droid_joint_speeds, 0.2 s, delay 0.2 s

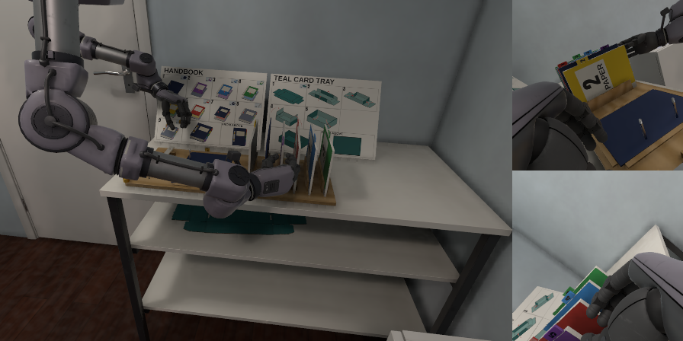R joints -12 23 82 142 -37 -34, 444 -219 144, 41 91 0, 91 -41 0, 16, tips 15 31 124, 22 62 125, 5 62 126, -12 63 122, -32 64 110. L joints -51 17 128 67 -39 -52, 181 164 105, 11 -42 -90, -81 49 -33, 30, tips 15 -24 124, 22 -69 126, 5 -69 125, -11 -40 66, -27 -38 60. Torso joints 602. Base. Camera 193 -885 491, 23 85 -48, 97 -24 5

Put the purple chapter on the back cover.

[0.02, -0.08, 0.03, -0.13, 0.04, 0.06, 0.84, 0.000, 0.000, 0.000, 0.000, 0.000, 0.000, 0.000, 0.000, 0.000, 0.000, 0.000, 0.000, 0.000, 0.000, 0.000, 0.00, 0.01, 0.00, 0.00, 0.01, 0.00, 0.69, 0.000, 0.000, 0.000, 0.000, 0.000, 0.000, 0.000, 0.000, 0.000, 0.000, 0.000, 0.000, 0.000, 0.000, 0.000, 0.000, 0.000, 0.000, 0.00]
